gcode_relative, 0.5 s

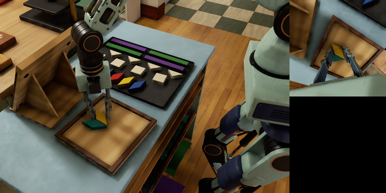R 533 138 45, 0 0 -100, -91 -41 0, 37. Base. Camera 253 678 689, 17 -70 -70, -97 -23 0

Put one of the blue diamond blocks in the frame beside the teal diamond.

G91 G1 X-3.8 Y-9.2 Z21.8 A0.0 B0.0 C-2.5 S37.2
